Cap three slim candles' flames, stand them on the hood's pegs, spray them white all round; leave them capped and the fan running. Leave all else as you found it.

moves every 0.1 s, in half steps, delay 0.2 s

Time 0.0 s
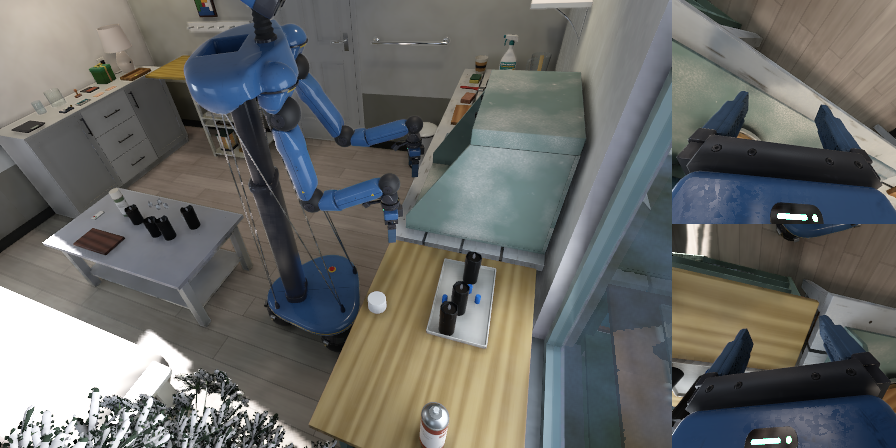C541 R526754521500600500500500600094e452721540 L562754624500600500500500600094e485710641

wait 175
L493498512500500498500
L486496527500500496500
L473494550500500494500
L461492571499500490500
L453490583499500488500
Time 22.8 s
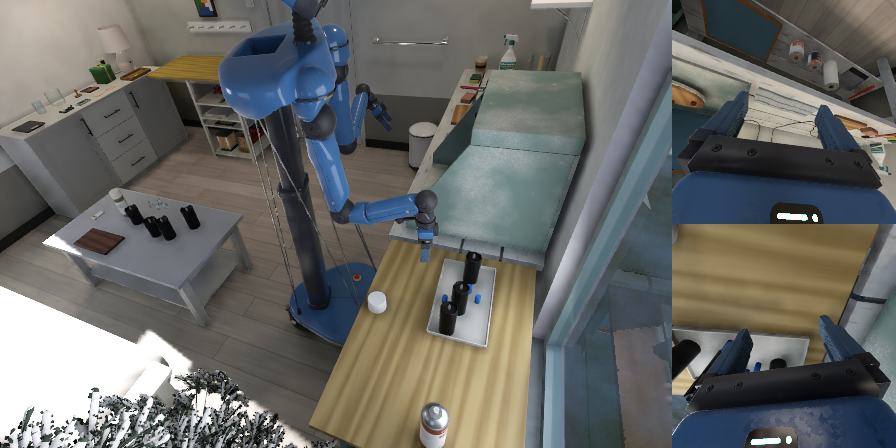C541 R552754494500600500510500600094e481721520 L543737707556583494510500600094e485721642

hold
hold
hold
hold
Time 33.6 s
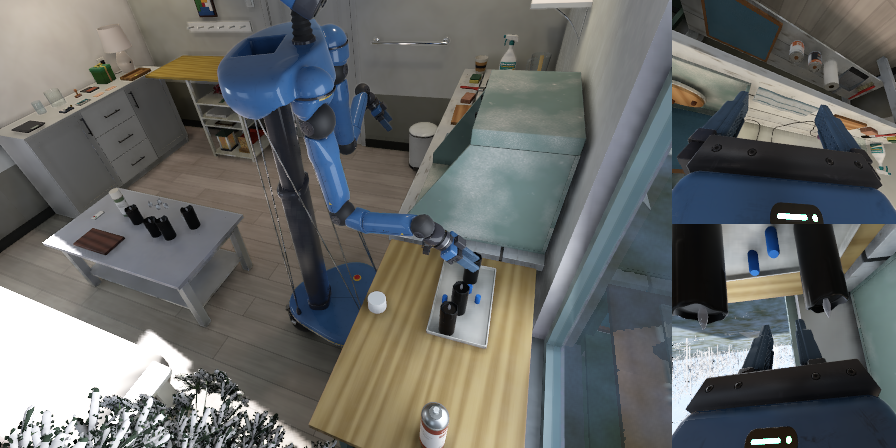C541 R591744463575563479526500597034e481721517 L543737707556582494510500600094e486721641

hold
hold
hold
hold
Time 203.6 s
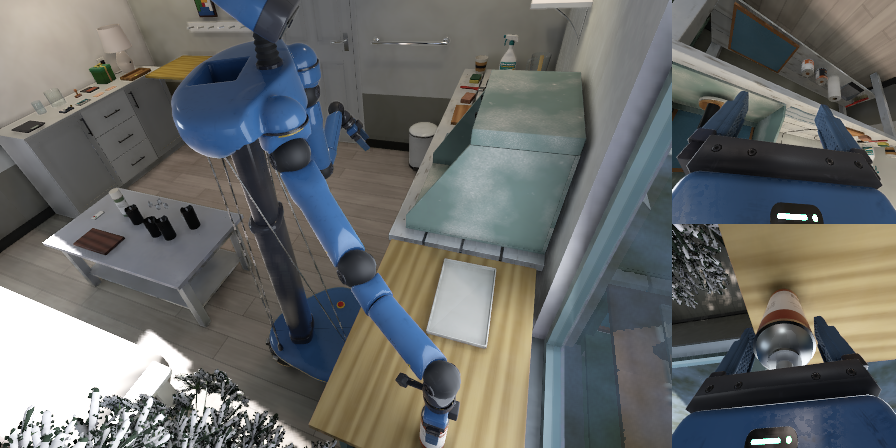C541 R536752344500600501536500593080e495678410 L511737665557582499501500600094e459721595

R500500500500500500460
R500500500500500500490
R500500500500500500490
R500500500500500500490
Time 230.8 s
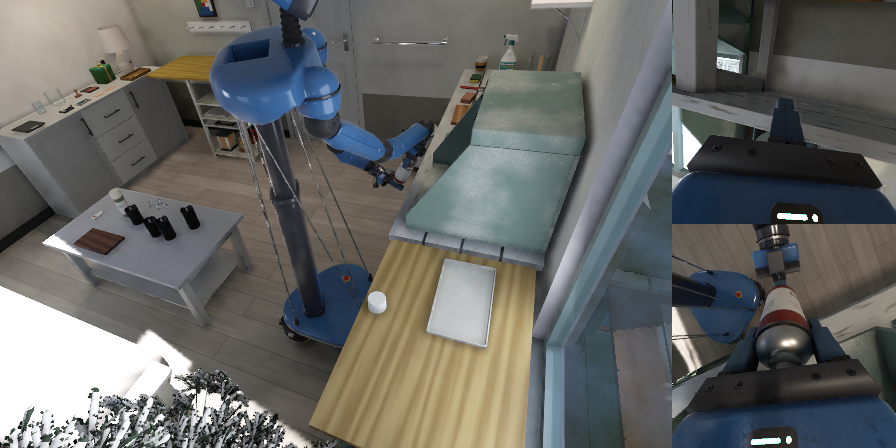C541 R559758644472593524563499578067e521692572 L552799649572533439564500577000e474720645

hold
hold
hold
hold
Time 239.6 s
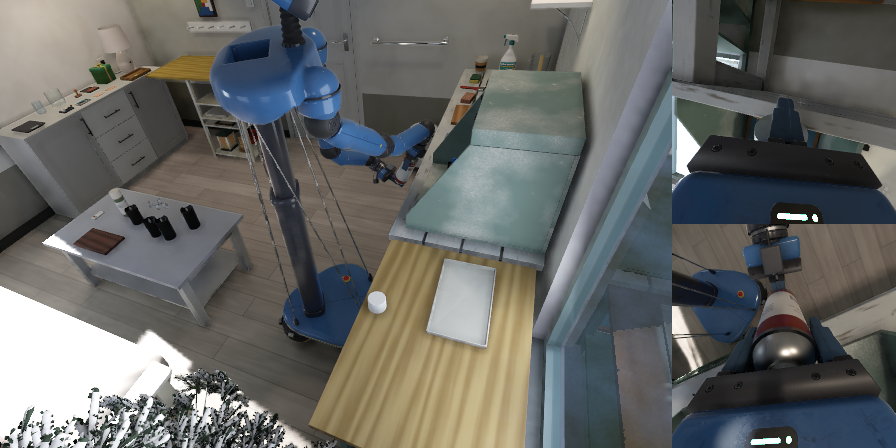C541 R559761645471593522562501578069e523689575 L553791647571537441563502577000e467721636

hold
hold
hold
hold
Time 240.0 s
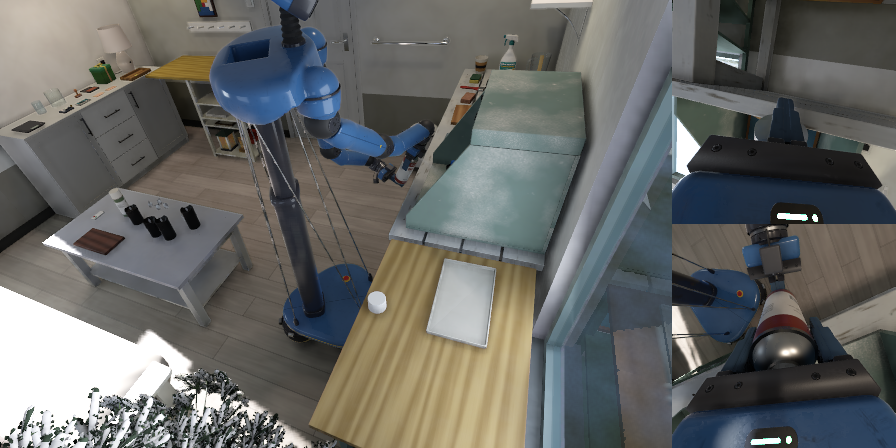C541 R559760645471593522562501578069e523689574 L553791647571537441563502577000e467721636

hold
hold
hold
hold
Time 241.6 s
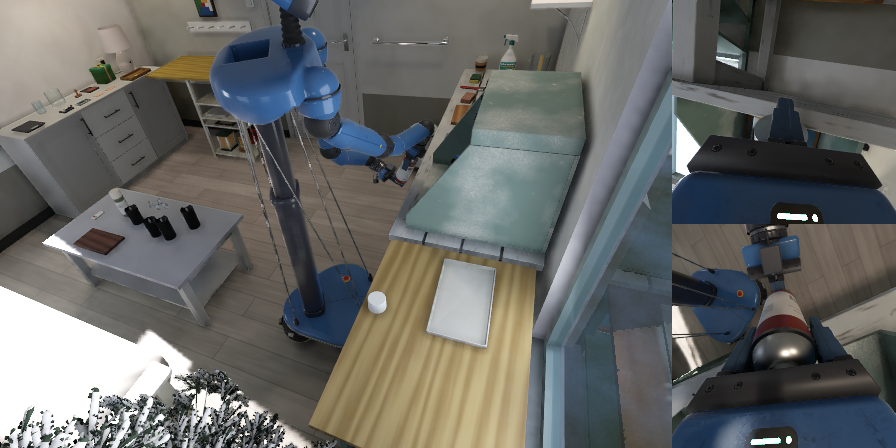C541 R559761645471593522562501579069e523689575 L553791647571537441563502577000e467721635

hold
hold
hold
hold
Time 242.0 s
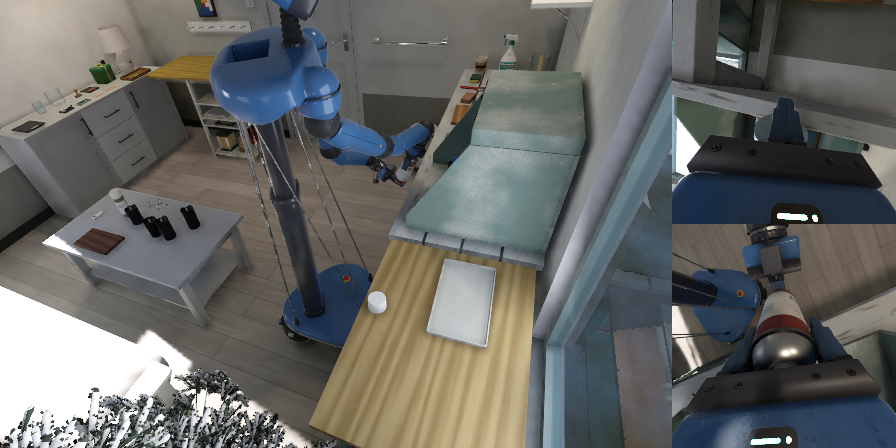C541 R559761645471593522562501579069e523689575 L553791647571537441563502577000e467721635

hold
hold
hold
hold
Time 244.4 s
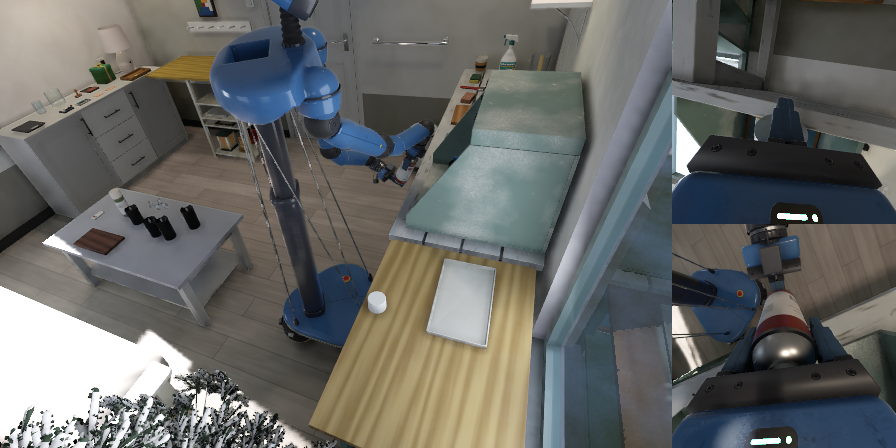C541 R559761645471593522562501579069e523689575 L553791647571537441563502577000e467721635

hold
hold
hold
hold
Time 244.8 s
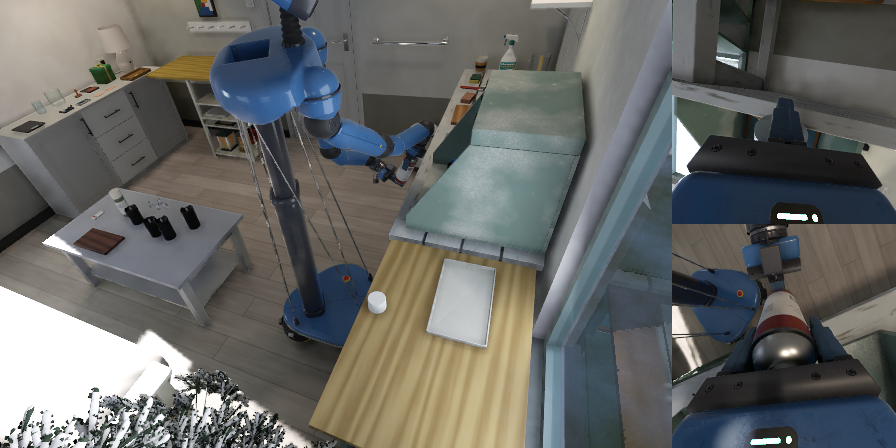C541 R559761645471593522562501579069e523689575 L553791647571537441563502577000e467721635

hold
hold
hold
hold
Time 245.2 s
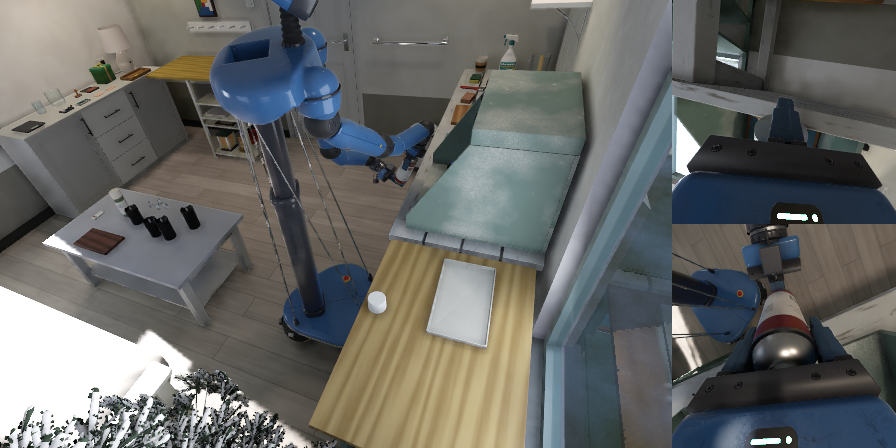C541 R559761645471593522562501579069e523689575 L553791647571537441563502577000e467721635

hold
hold
hold
hold
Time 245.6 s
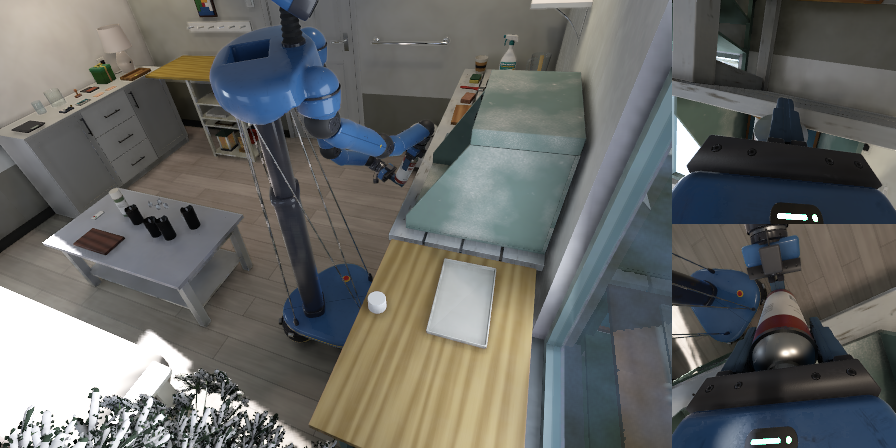C541 R559761645471593522562501579069e523689575 L553791647571537441563502577000e467721635

hold
hold
hold
hold
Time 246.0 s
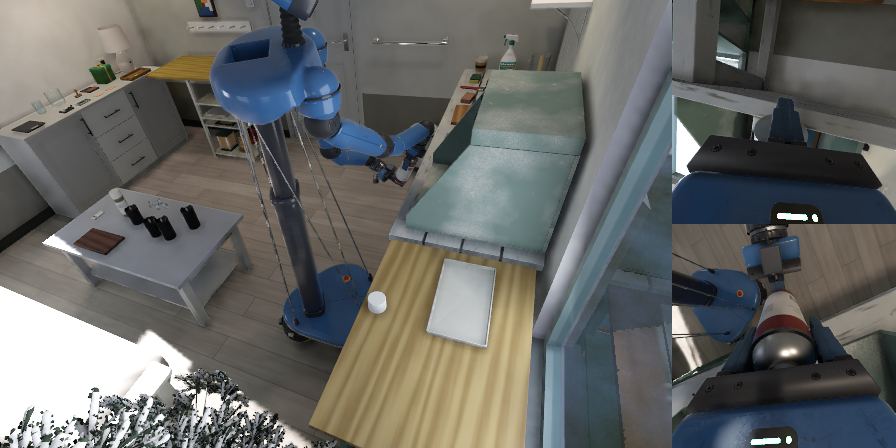C541 R559761645471593522562501579069e523689575 L553791647571537441563502577000e467721635

hold
R484534499502502496500 L512464497497502490500
R484528499500502494500 L514460495495502488500
R482530499 L512462497495502488500
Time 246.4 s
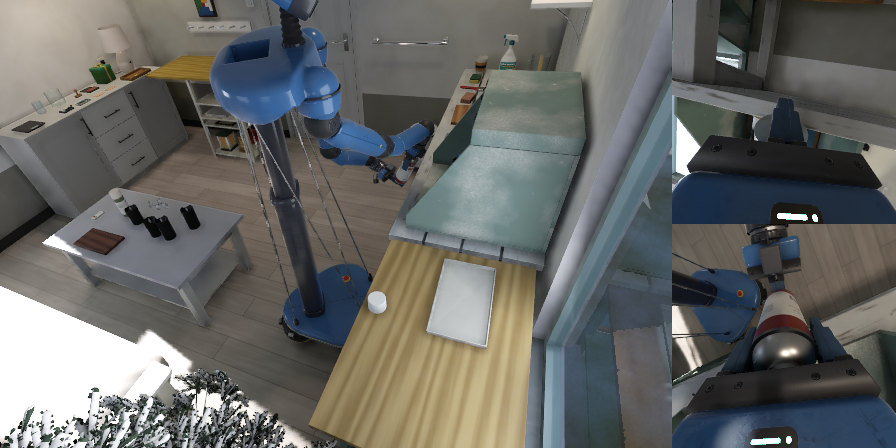C541 R559761645471593522562501579069e523689575 L553791647571537441563502577000e467721635

hold
hold
R484540499502502498500
hold
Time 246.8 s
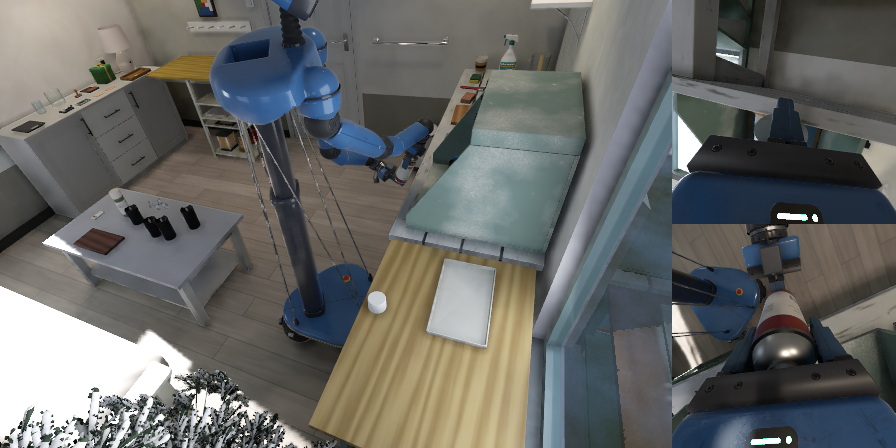C541 R559759645473594521562500578069e522690574 L554789646572535440563502577000e467721635

hold
hold
L510470499
R484536501 L512468499
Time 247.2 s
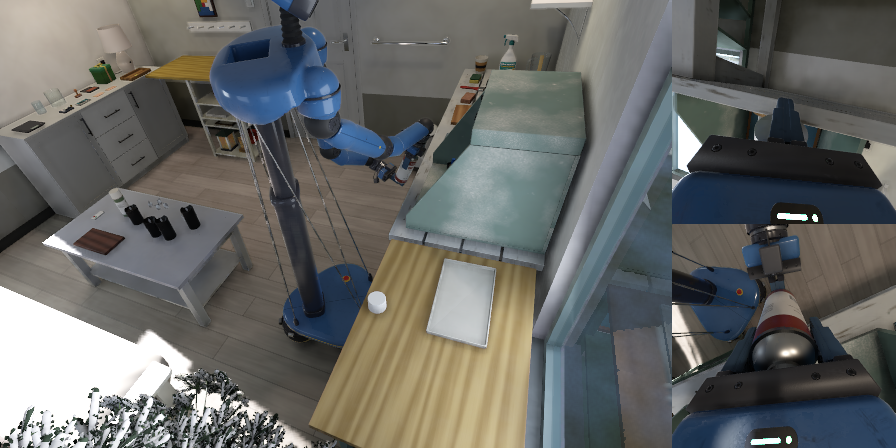C541 R559759645473594521562501578069e522690574 L554790646572535440563502577000e467721635

R484530499500502496500 L514460497495502488500
R484524499498502494500 L514456495493502486500
R484522499498502494500 L514454495493500486500
R484522499498502494500 L512454495493500486500
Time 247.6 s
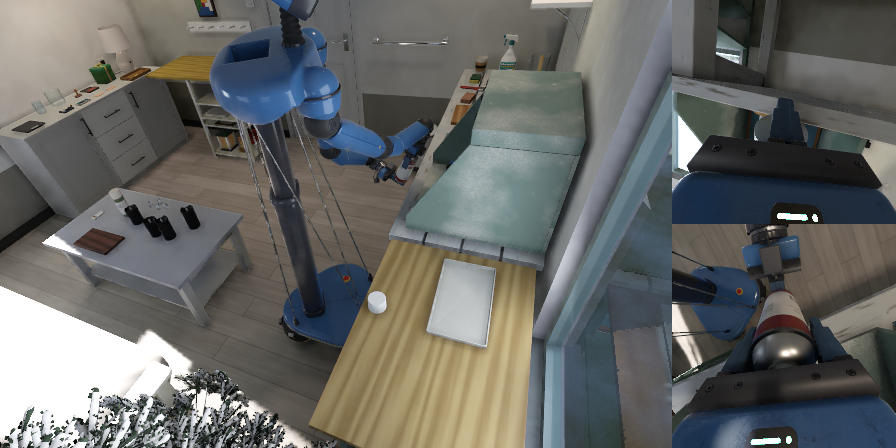C541 R559757645474594520562501578069e521690574 L554788646572534440564502577000e467721635

R484524499498502494500 L512454497
R484526499500502494500 L512456499495502488500
hold
hold
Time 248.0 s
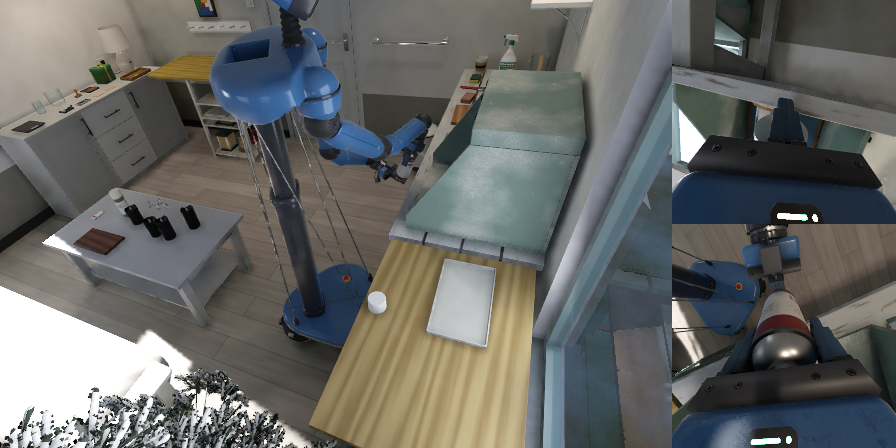C541 R559754645477596517562501578069e520691575 L555785645573530439563502577000e466721634

L510470499
hold
hold
hold
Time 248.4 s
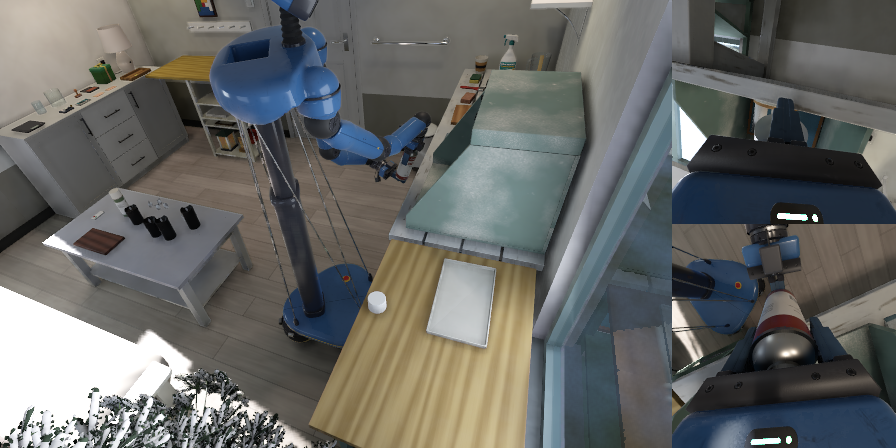C541 R559753645478596517562501578069e519691574 L555784645573529439564502577000e466721634

R486540499
hold
hold
hold
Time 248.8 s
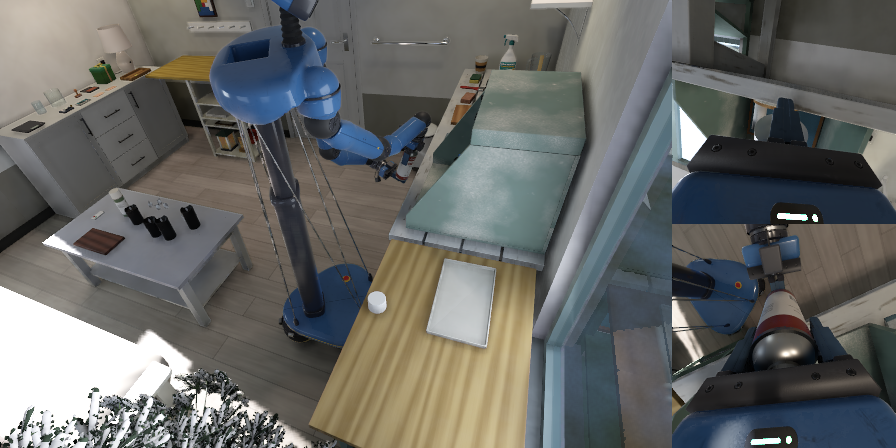C541 R559753645478596517562501578069e519691574 L555784645574529439564502577000e466721634

hold
hold
hold
hold
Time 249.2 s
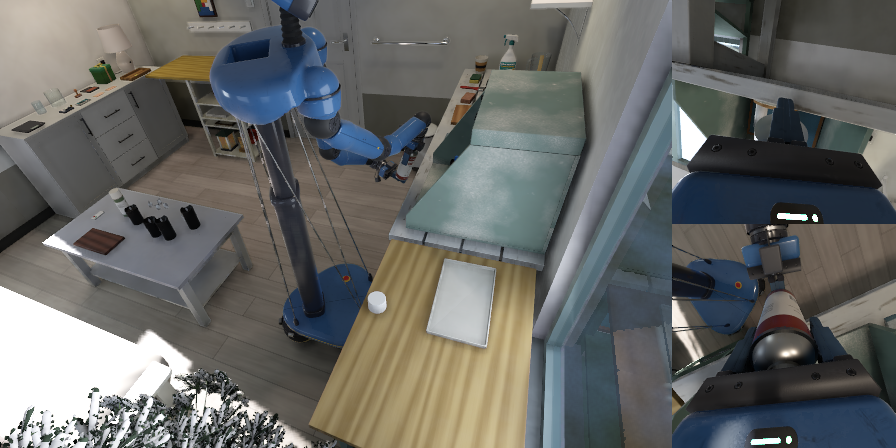C541 R559753645478596517562501578069e519691574 L555784645573529439564502577000e466721634

hold
hold
hold
hold
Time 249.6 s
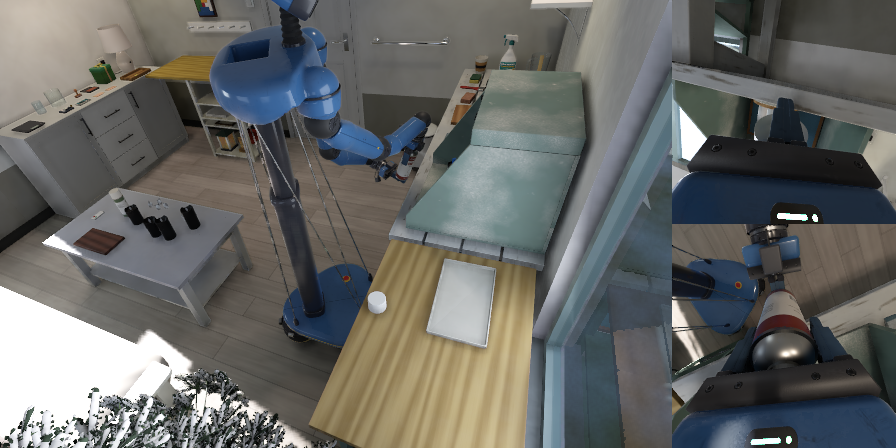C541 R559753645478596517562501578069e519691574 L555784645573529439564502577000e466721634

hold
hold
hold
hold
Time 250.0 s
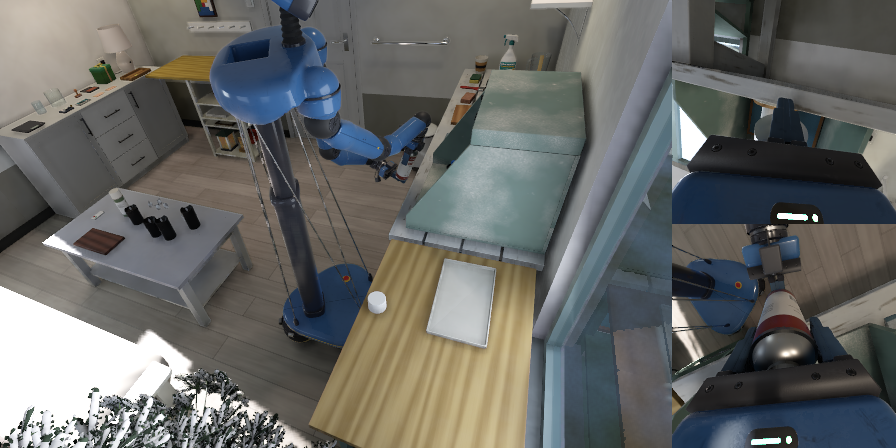C541 R559753645478596517562501578069e519691574 L555784645573529439564502577000e466721634

hold
hold
hold
hold
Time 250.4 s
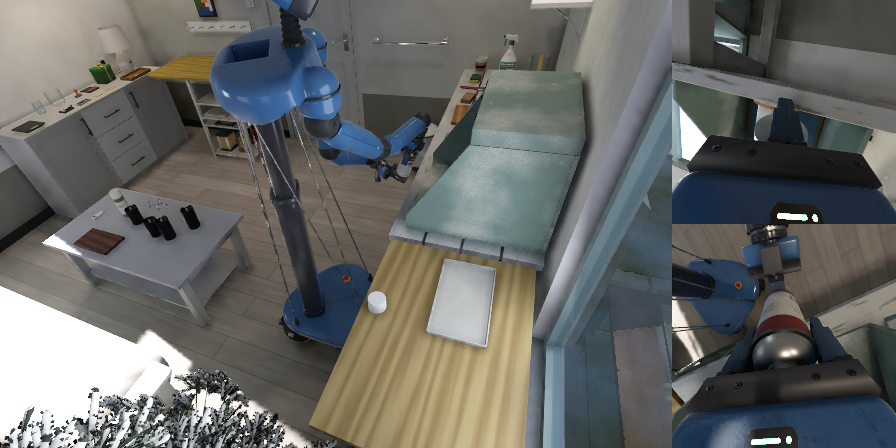C541 R559753645478596517562501578069e519691574 L555784645573529439564502577000e466721634

hold
hold
hold
hold
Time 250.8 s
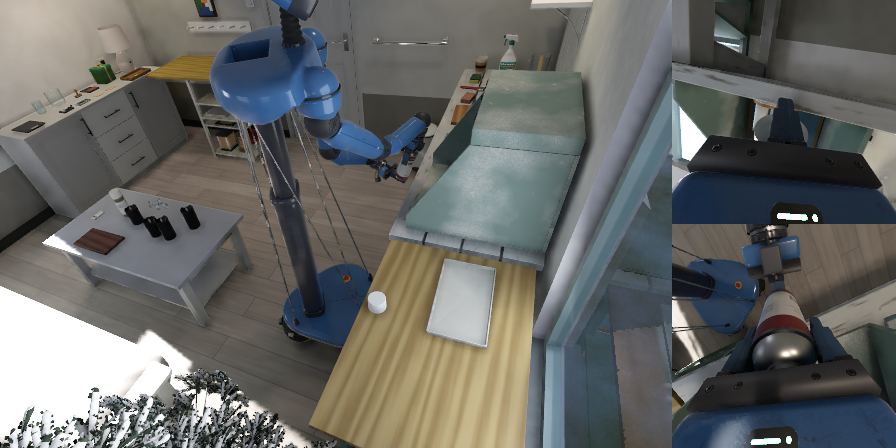C541 R559753645478596517562501578069e519691574 L555784645573529439564502577000e466721634

hold
hold
hold
hold
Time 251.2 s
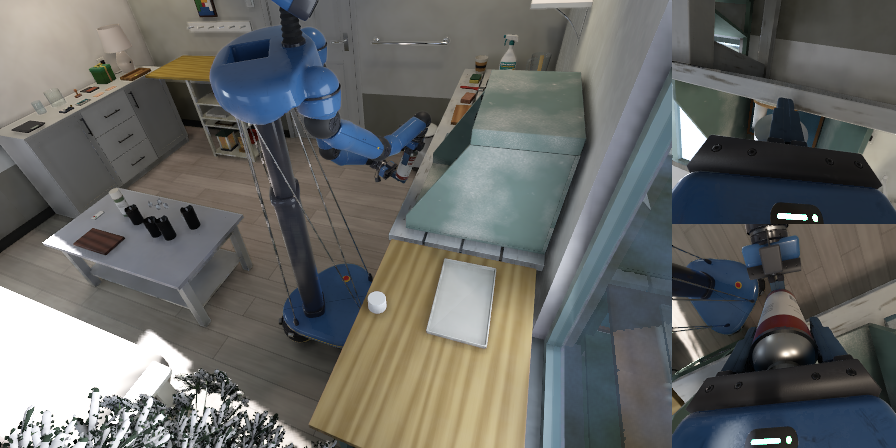C541 R559753645478596517562501578069e519691574 L555784645573529439564502577000e466721634

hold
hold
hold
hold
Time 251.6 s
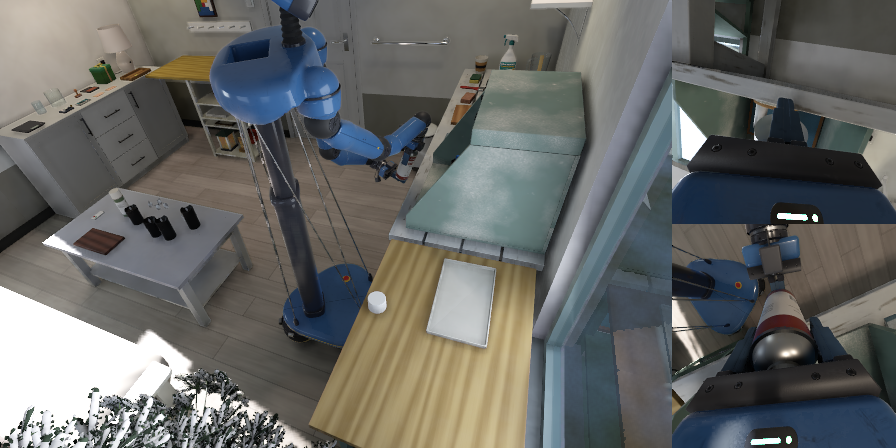C541 R559753645478596517562501578069e519691574 L555784645573529439564502577000e466721634

hold
hold
hold
hold
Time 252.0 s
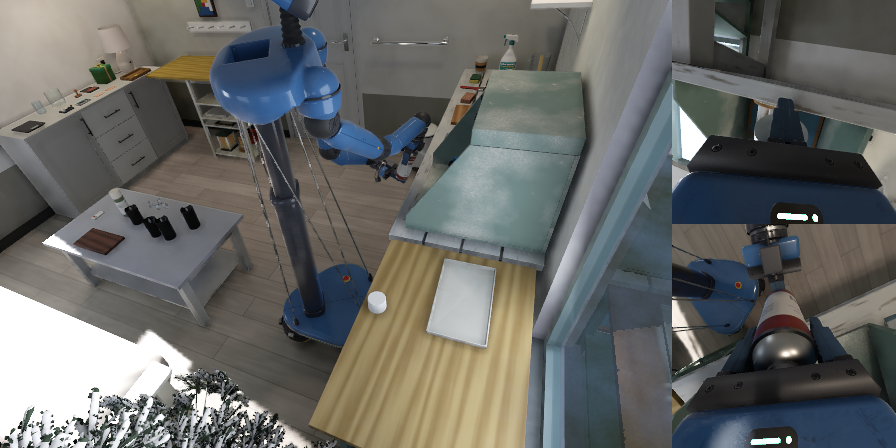C541 R559753645478596517562501578069e519691574 L555784645573529439564502577000e466721634

hold
hold
hold
hold
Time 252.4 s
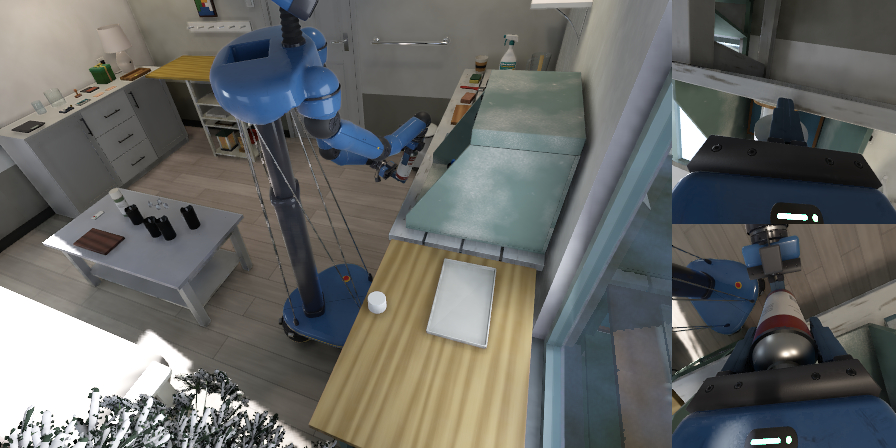C541 R559753645478596517562501578069e519691574 L555784645573529439564502577000e466721634

hold
hold
hold
hold
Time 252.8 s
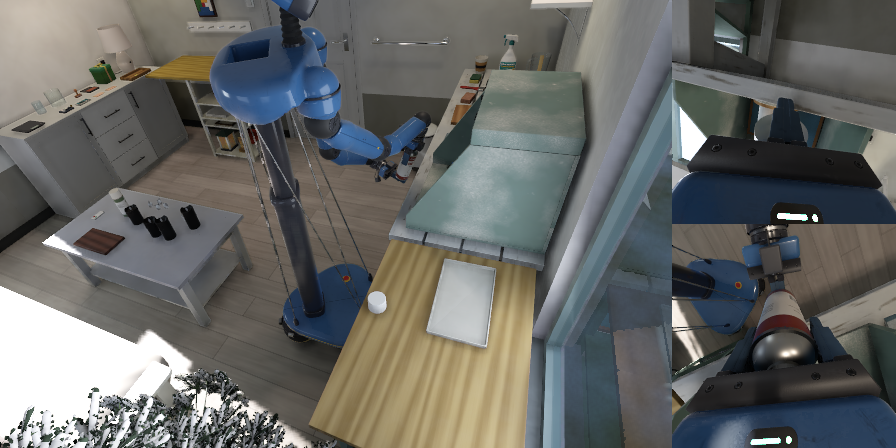C541 R559753645478596517562501578069e519691574 L555784645573529439564502577000e466721634

hold
hold
hold
hold
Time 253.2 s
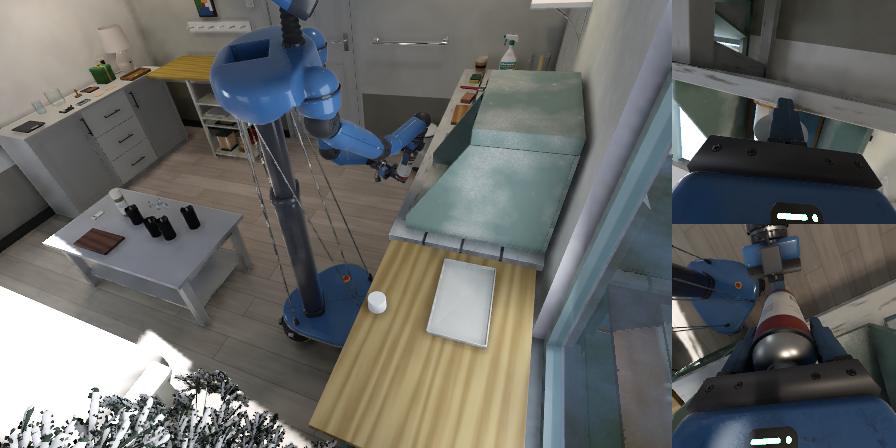C541 R559753645478596517562501578069e519691574 L555784645573529439564502577000e466721634

hold
hold
hold
hold
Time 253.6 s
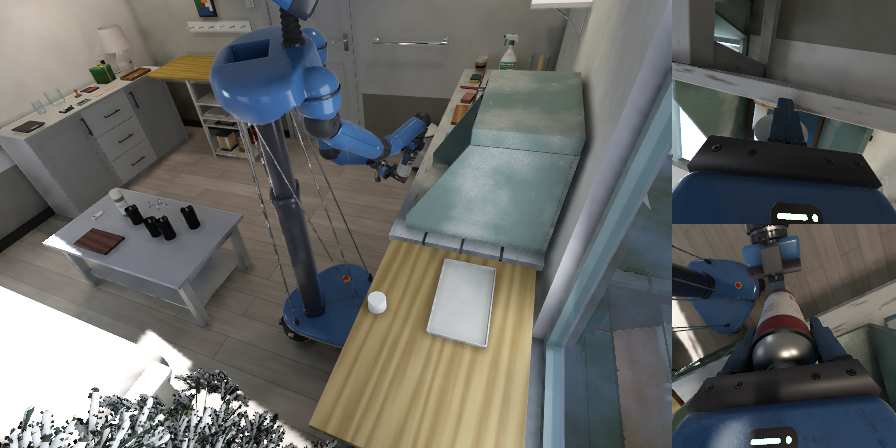C541 R559753645478596517562501578069e519691574 L555784645573529439564502577000e466721634

R488534495 L512462499498500492500
R492524494504502500500 L514454497500500494500
R499512488508502504500 L516442493502502496500
R503500484510502507500 L521430489504502498500
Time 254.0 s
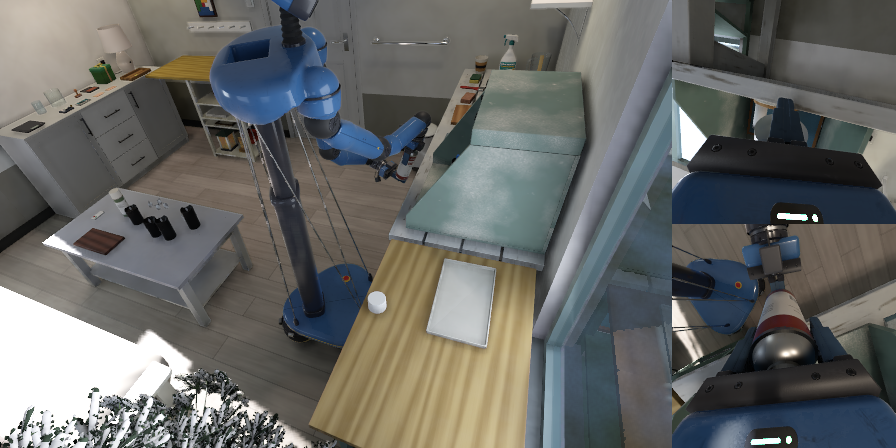C541 R559752644477596517562500579069e520691574 L556783645573530439563502577000e465721633

R505488482512502509500 L521418489506502500500
R505480484511502511500 L521410491508502502500
R501476488511502511500 L516404493508500502500
R494474494511500511500 L512404495506500502500
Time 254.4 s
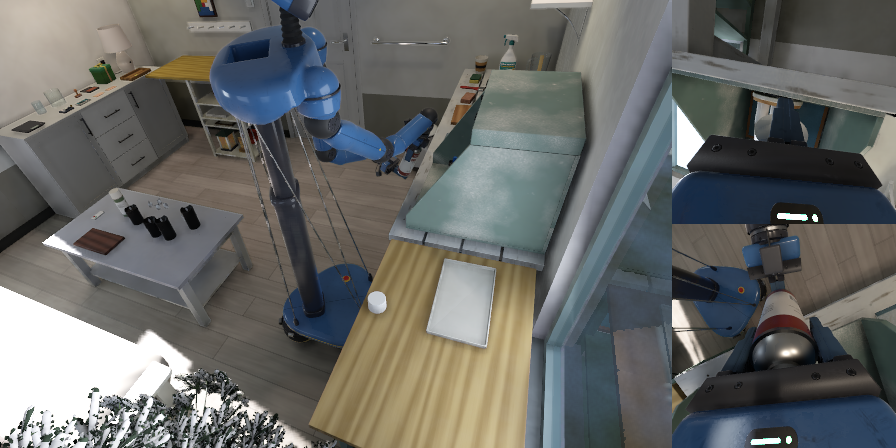C541 R563743641471593523562500578069e524691570 L558774643571538441564502577000e460722629

R492480498509502511500 L512410497506502500500
R490488499508502508500 L512420497504502498500
R488502501506502506500 L514434495502502496500
R486514503504502504500 L514448495500502494500
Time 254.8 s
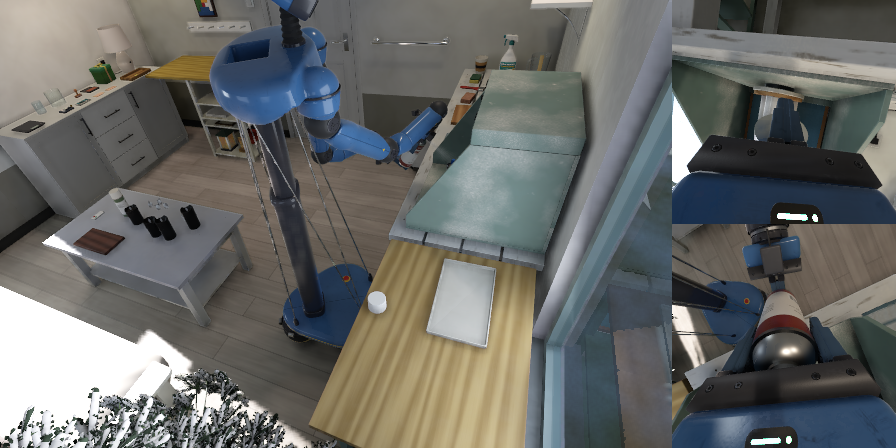C541 R566732638465589529562499578069e527690569 L558762643568547443563502577000e457721626

R484524505 L512458495
R482530507 L512466497498500492500
hold
hold
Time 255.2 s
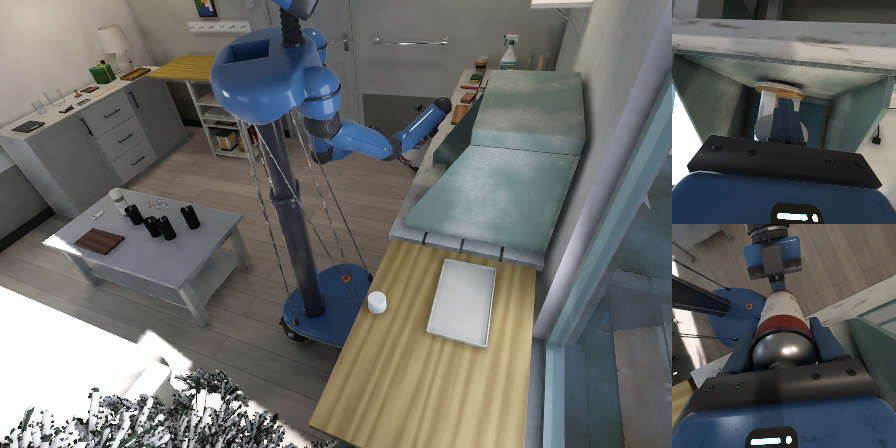C541 R567727638462587532563499578069e529689568 L558756643566550444564502577000e457721626

hold
hold
hold
hold
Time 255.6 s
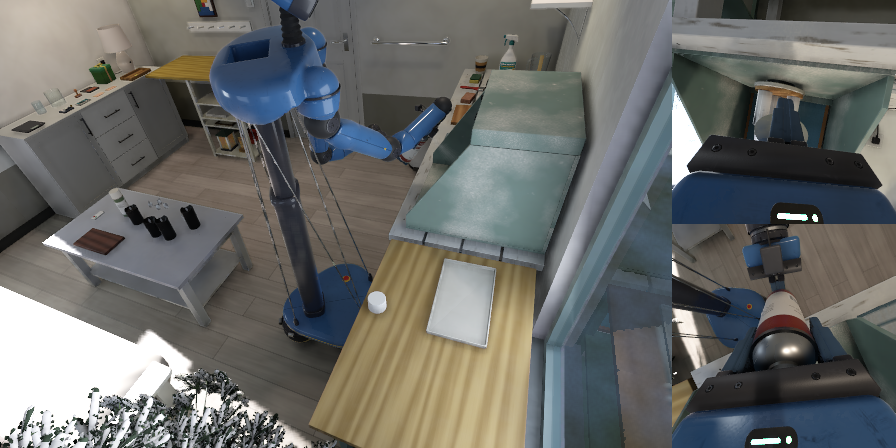C541 R567727638462587532562499578069e529689568 L558756643566551445563502577000e456721626

hold
hold
hold
hold
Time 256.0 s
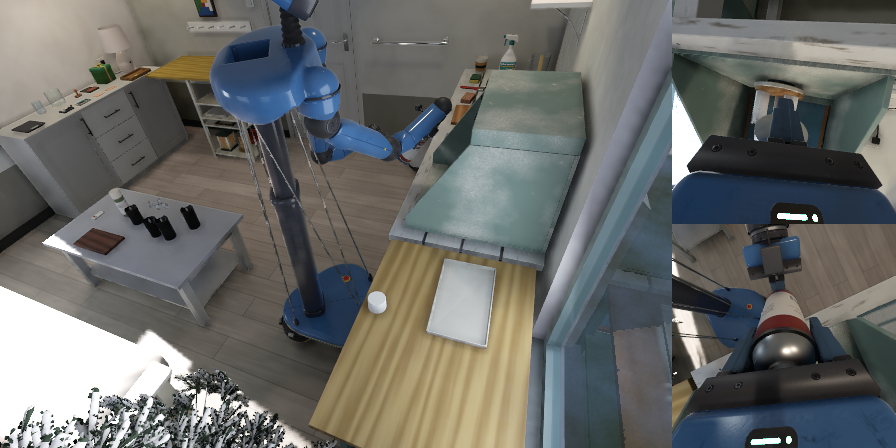C541 R567727638462587532563499578069e529689568 L558756643566551445563502577000e457721626

hold
hold
hold
hold
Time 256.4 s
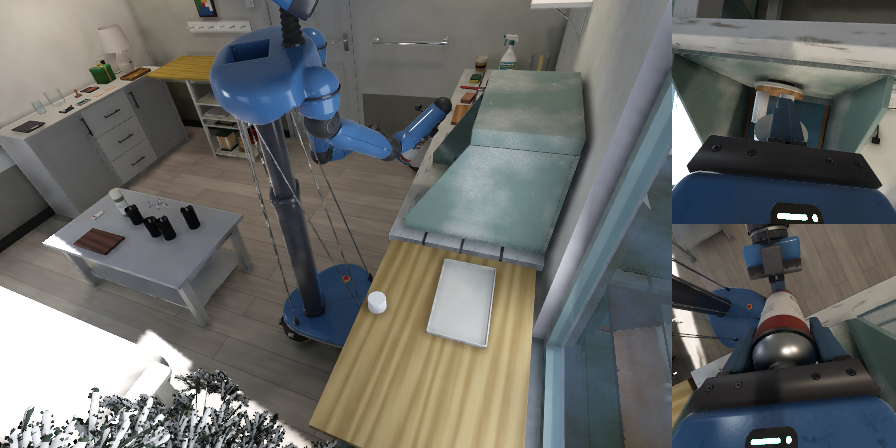C541 R567727638462587532563499578069e529689568 L558756643566551445563502577000e457721626

hold
hold
hold
hold
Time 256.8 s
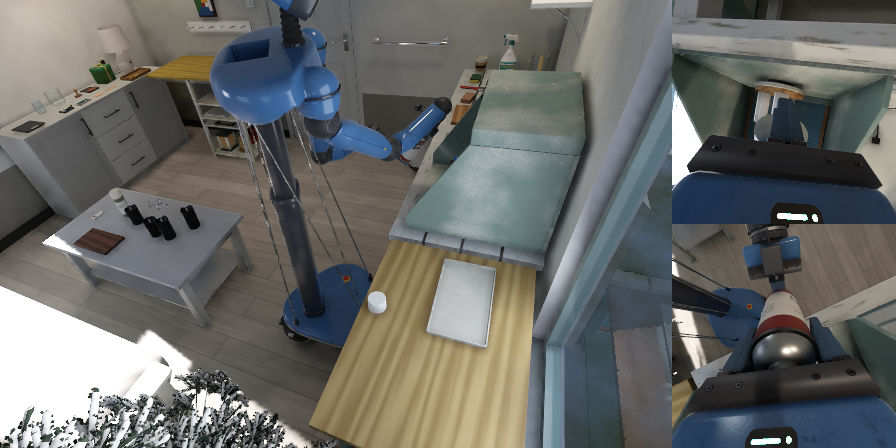C541 R567727638462587532563499578069e529689568 L558756643566551445563502577000e457721626

hold
hold
hold
hold
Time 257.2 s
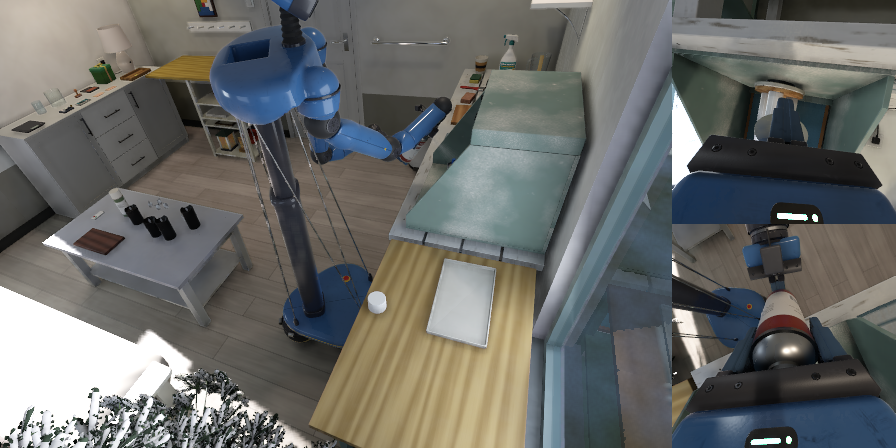C541 R567727638462587532563499578069e529689568 L558756643566551445563502577000e457721626

hold
hold
hold
hold
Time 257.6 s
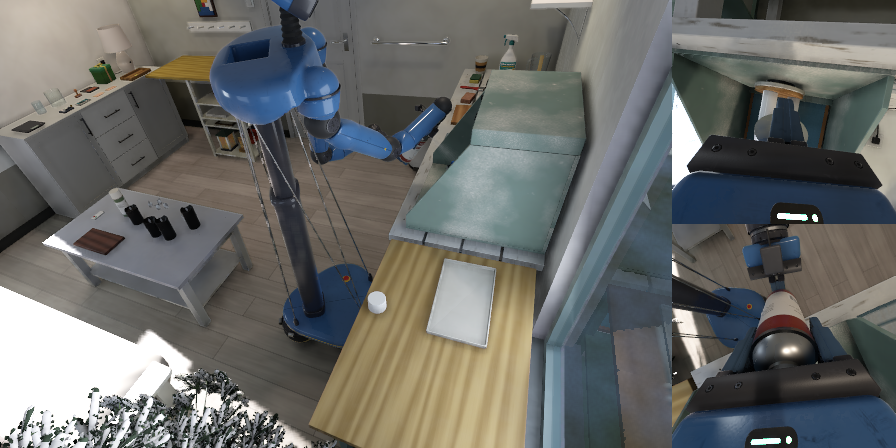C541 R567727638462587532563499578069e529689568 L558756643566551445563502577000e457721626

hold
hold
hold
hold
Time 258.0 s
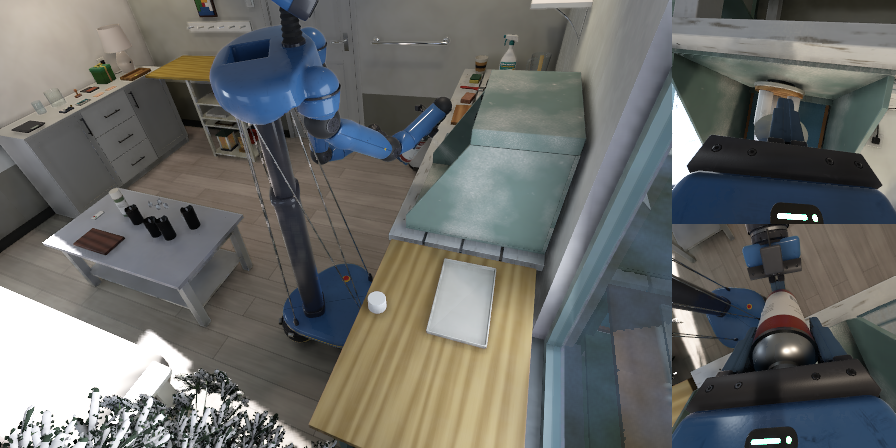C541 R567727638462587532563499578069e529689568 L558756643566551445563502577000e457721626

hold
hold
hold
hold
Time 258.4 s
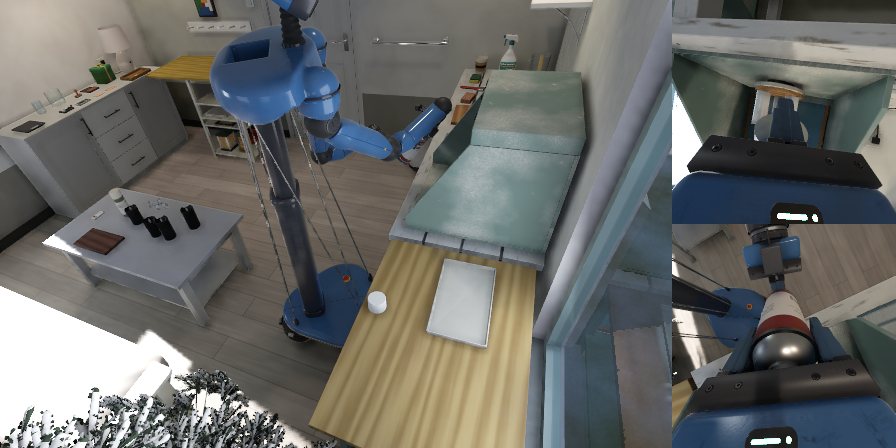C541 R567727638462587532563499578069e529689568 L558756643566551445563502577000e457721626

hold
hold
hold
hold
